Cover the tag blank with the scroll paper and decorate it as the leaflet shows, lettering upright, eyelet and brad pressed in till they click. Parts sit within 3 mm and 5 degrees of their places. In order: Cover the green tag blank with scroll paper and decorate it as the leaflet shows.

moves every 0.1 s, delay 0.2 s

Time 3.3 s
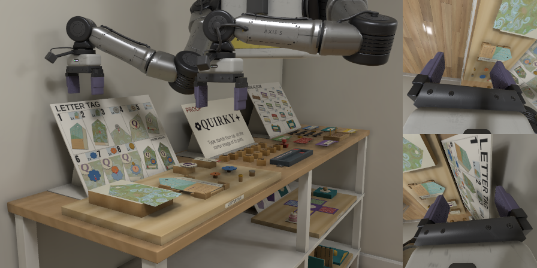C509 R415520557500600500417500556094e491505559 L513524492500600500417500556094e594485484

hold
R500497500 L500497500
R500490500e500491500 L500490500e500491500
R500482500e500482500 L500482500e500482500
R500477499e500477500 L499477499e500477500
R500478500e500478500 L500477500e500478500
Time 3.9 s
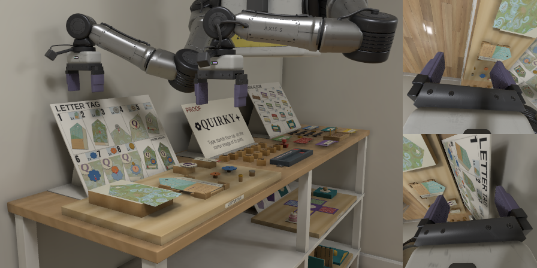C509 R415516557500600500417500556094e491501559 L513520492500600500417500556094e594481484

R500481500e500479500 L500480500e500479500
R500488500e501485501 L500488500e500485500
hold
hold
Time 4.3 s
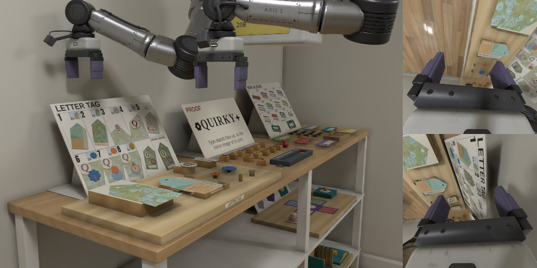C509 R415508557500600500417500556094e491494559 L513512492500600500417500556094e594474484

hold
hold
hold
R500495491 L500510505503500504460
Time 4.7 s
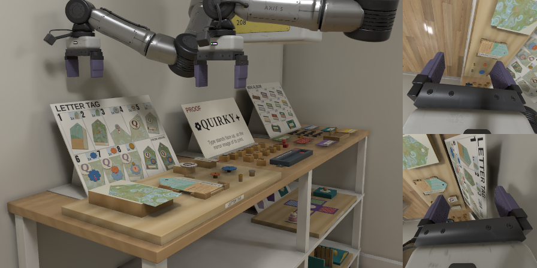C509 R416508557500600500417500556094e491492559 L513512492500600500417500556094e594472484

R499490479 L500522511505500508460
R496484468 L500536517508500512460
R491481462 L500544521511500516500
R489480460 L500549524512500518460
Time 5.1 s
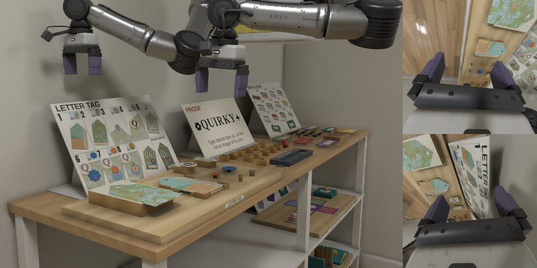C509 R415505551500600500417500556094e491490558 L513518495492600505417491556094e597476485

R490481462 L500551524512500519460
R491485470 L500551525513500519460
R494489480 L501550524513500519465
R497495490 L500548523512500519500e521529524
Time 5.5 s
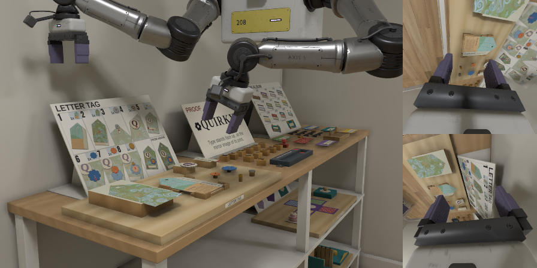C509 R410496533500600501417499556094e484479554 L513542507464590525425456550056e611495495

L501543521511500517500
L501533516508500513500
L501523511505500509500
L500511505
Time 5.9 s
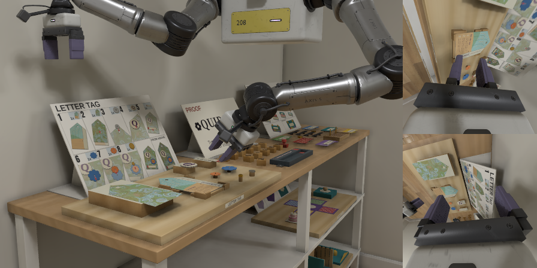C509 R410495531500600500417500556094e483477553 L513560515444574538439433542030e618506504

L500503501501499501500
L499500499
L500500500500500500500
B501500500
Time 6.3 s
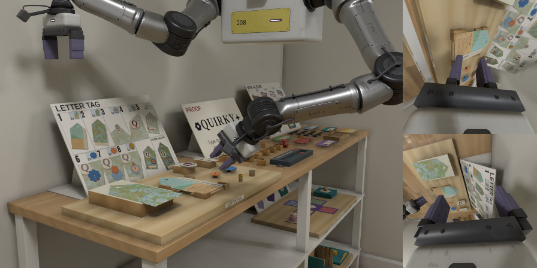C509 R410495531500600500417500556094e483477553 L513562517441571539441429540030e618508506

L500500500 B509500500
B523500500
B539500500
B550500500
B555500500
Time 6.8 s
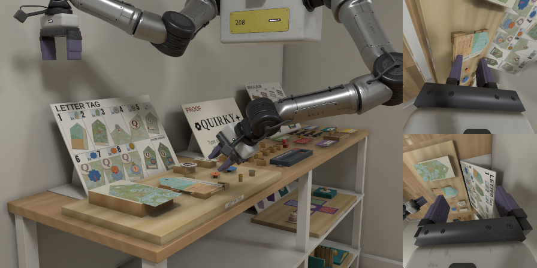C509 R406495526500600500417500556094e478477546 L510563512441571539441429540030e614508499

B553500500
B545500500
B532500500
B516500500
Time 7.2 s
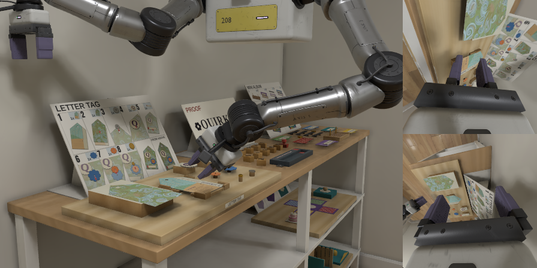C509 R393495506500600500417500556094e466477528 L497562492441571539442429540030e601508480

hold
hold
hold
hold
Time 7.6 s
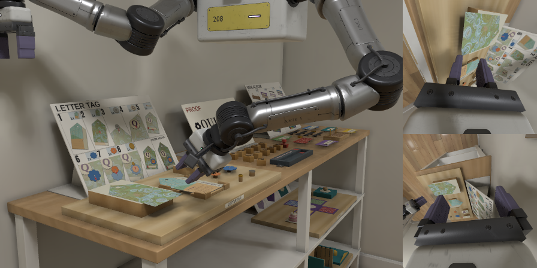C509 R390495501500600500417500556094e463477524 L493562487442571540441429540030e599508477

hold
L496509499504500505500
L492519497508500511500
L489527496511500515500
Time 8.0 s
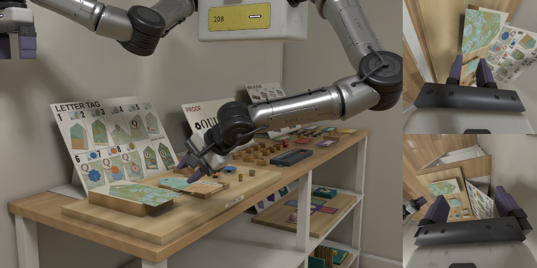C509 R390495502500600500417500556094e464477524 L493563487441570540442429540030e598509478

L488528495511500517500
L487522499509499514500
L486514504505499509500
L485507507502500504500
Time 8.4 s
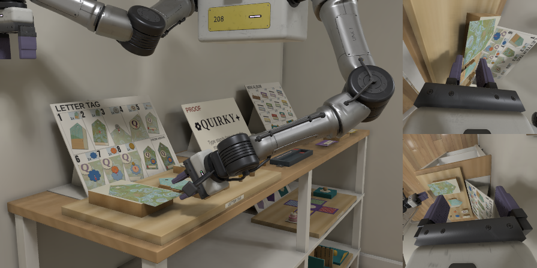C509 R390495502500600500417500556094e464477524 L489572486429551549457414529030e593517486

L485504508
L487502508
L489501508
L493498505
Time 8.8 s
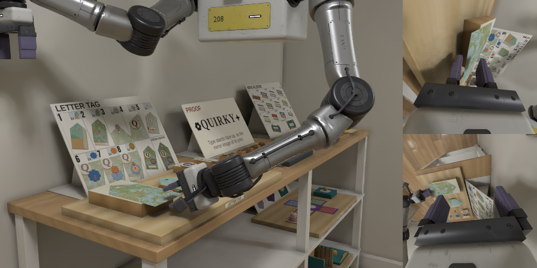C509 R390495502500600500417500556094e463477524 L483577488425543551465410524030e586521492

L497496501
L500496499500500501500
L501497500500500501470
L500498501
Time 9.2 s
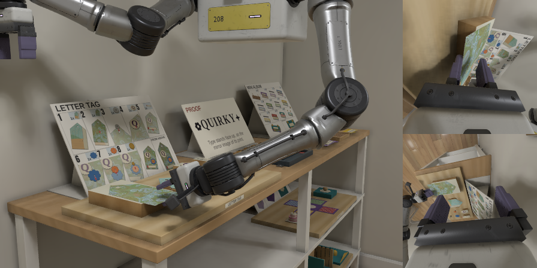C509 R390495502500600500417500556094e463477524 L480576490425543551464410524030e584522492

hold
hold
hold
hold
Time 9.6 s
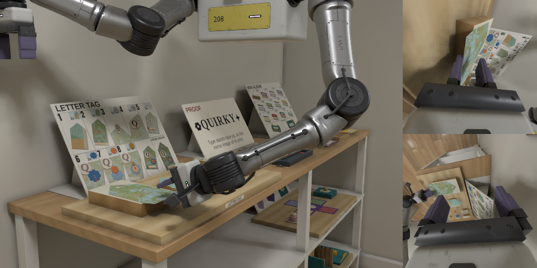C509 R390495502500600500417500556094e463477524 L480575490425542551465409524020e584522492

hold
hold
hold
hold
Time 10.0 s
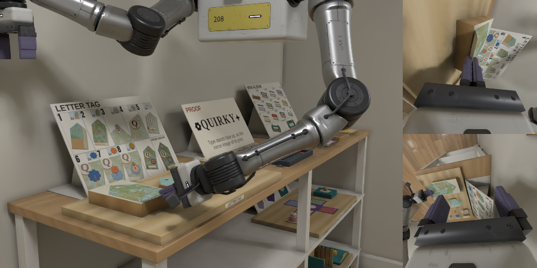C509 R390495502500600500417500556094e463477524 L480575490425542551465409524000e584522492

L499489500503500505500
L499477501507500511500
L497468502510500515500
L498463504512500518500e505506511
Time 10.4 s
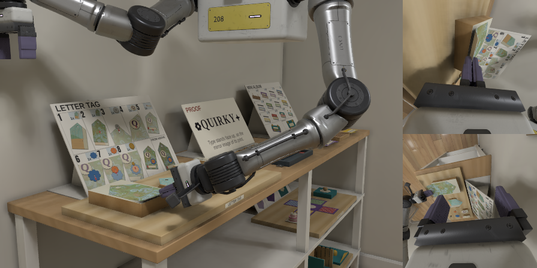C509 R390495502500600500417500556094e463477524 L480573490424539551467408522000e585522493

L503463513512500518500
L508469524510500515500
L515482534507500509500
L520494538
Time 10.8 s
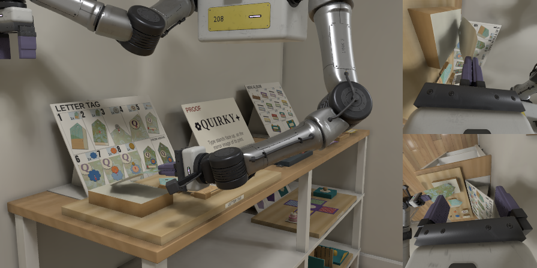C509 R390495501500600500417500556094e463477524 L480557494417508556493400505000e590526500

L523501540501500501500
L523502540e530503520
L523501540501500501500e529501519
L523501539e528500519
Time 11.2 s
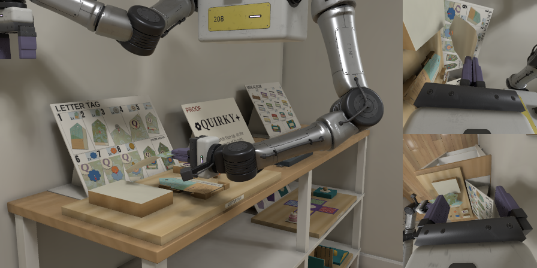C509 R390495502500600500417500556094e463477524 L487554508417502556498400501000e599528507

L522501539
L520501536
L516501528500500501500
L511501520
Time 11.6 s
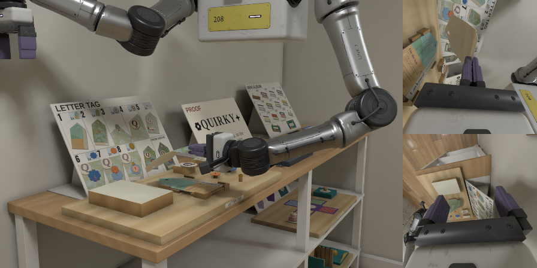C509 R390495502500600500417500556094e463477524 L497555525417501556499400500000e611528515

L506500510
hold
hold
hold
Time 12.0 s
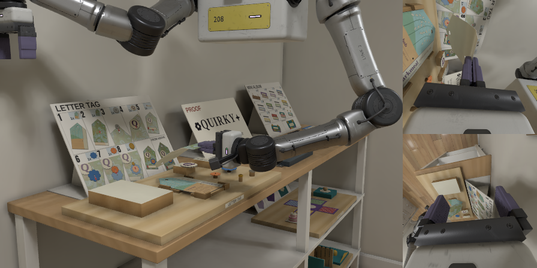C509 R390495502500600500417500556094e463477524 L502555534417500556500400500000e617528521

L501511499498500497500
L502522498496500494500
L506525496496500493500
L509522495496500493500
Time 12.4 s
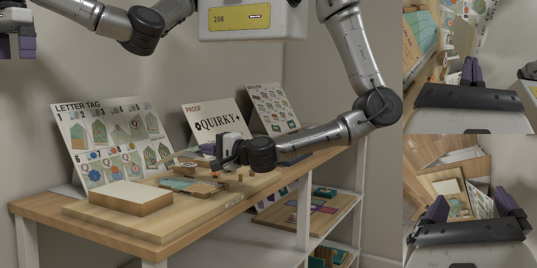C509 R390495502500600500417500556094e463477524 L502558534417504556497400502000e616528521

L509520494495500493500e503495490
L507518494496500494500e502496489
L506515495496500494500e502497492
L506514497496500494500e501498494
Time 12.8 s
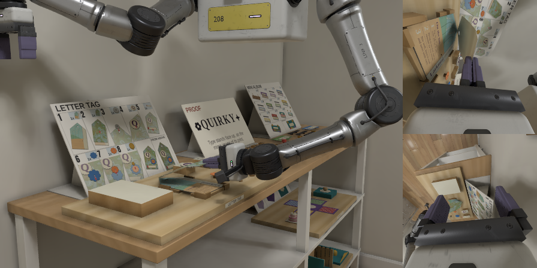C509 R390495502500600500417500556094e463477524 L505567532418516555487401509000e617527518

L504513498496500494500e500498493
L502514498496500494500e499498492
L502513498496500494500
L502513499496501494500
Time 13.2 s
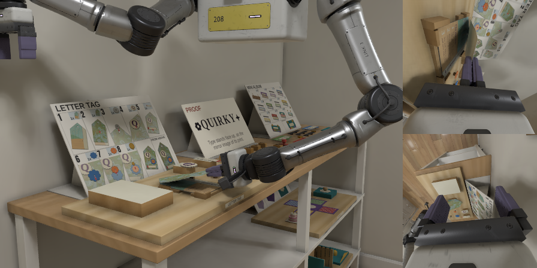C509 R390495502500600500417500556094e463477524 L507574530420527553477404515000e617526514

L502512499496500494500
L501510499496500494500
L501508499496500494500
L501506499497500495500
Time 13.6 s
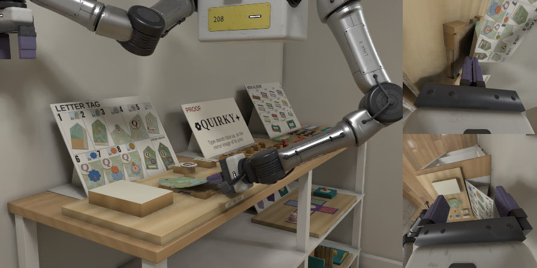C509 R390495502500600500417500556094e463477524 L508579530423537552469407521000e616525511

L501503500498500497500
L501500500499500499512
L500499500
L500499500
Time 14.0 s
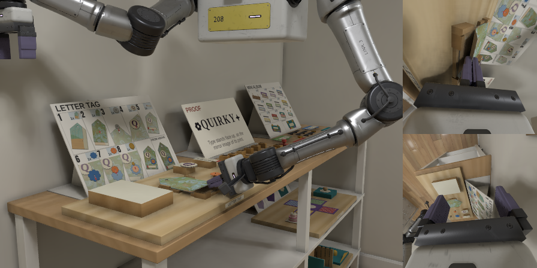C509 R390495502500600500417500556094e463477524 L508581530425542550465409524000e616524509

hold
hold
hold
L507500495
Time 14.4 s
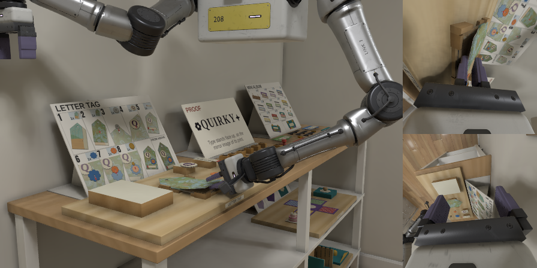C509 R390495502500600500417500556094e463477524 L508580530425543550465409524012e616524508

L514500491
L519499488500500499500
L518496490499500498522
L515488497495500493500
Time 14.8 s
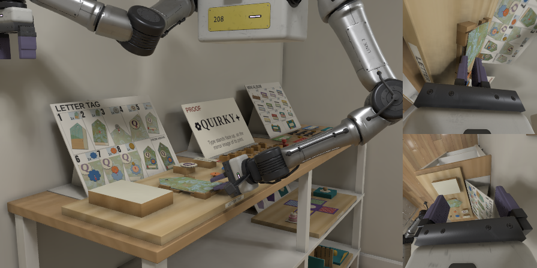C509 R390495502500600500417500556094e463477524 L512580527425543550465410524012e618523508

L513481504493501489500
L511477508492501488500
L512483517491500486500e511496504
L513491525489500484500e511509530
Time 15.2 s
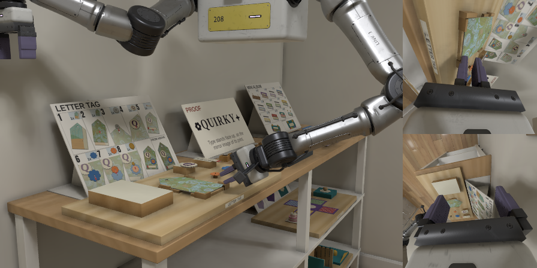C509 R390495501500600500417500556094e463477524 L519573527432557547453418532018e625514499

L514495529488499483500e509516543
L517499534487499481500e504518548
L522505543485500477500
L524507551483500475500
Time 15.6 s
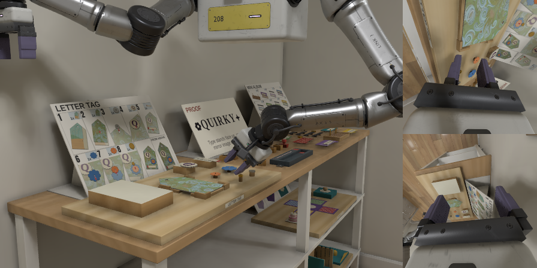C509 R390495502500600500417500556094e463477524 L526570539450579534434439544034e629520515

L524506552483500475500
L523505549484500477500
L521504544486500479500
L517503535489500483500
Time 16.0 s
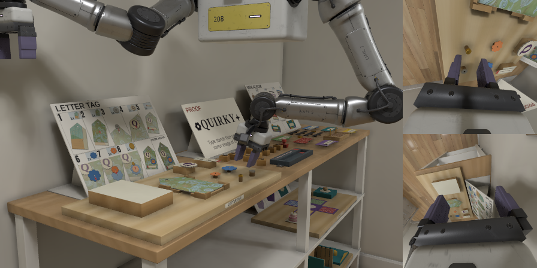C509 R390495502500600500417500556094e463477524 L536573560481597512419477554034e625527537

L512502524493500488500
L507502513496500493500
L503501507
L501501503499501499500
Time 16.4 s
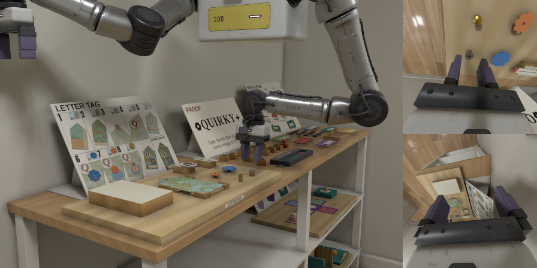C509 R390495502500600500417500556094e463477524 L541574571498600501417498555034e621529547

hold
hold
L500509500e499501496
L500517500e498501495
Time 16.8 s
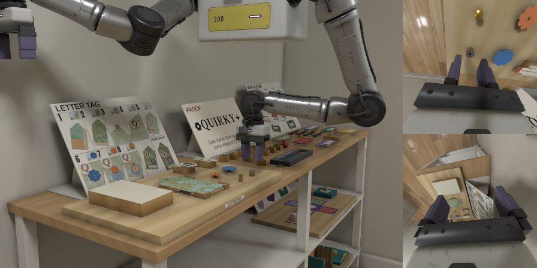C509 R390495502500600500417500556094e463477524 L542574572500600500417500556034e620529549

L500518500501500500500
L500515501
L500513500
L500510500
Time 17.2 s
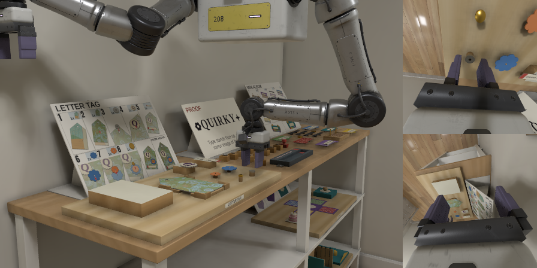C509 R390495502500600500417500556094e463477524 L542580572500600500417500556034e620529548

L500506500
hold
hold
L500500500500500500466
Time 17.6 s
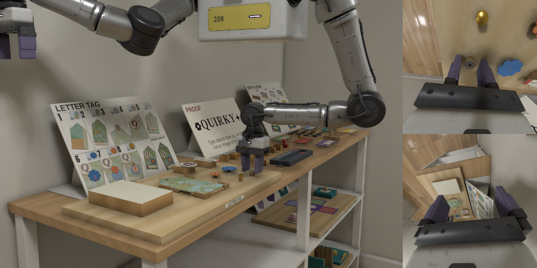C509 R390495502500600500417500556094e463477524 L542584572500600500417500556034e619529548

hold
hold
hold
hold
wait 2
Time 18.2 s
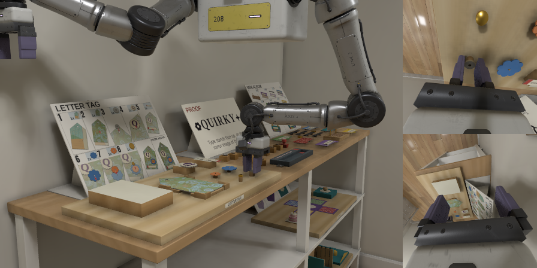C509 R390495502500600500417500556094e463477524 L542584572500600500417500556020e619529548

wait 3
Le497502491
Le492504477
Le488504468
Le485504466
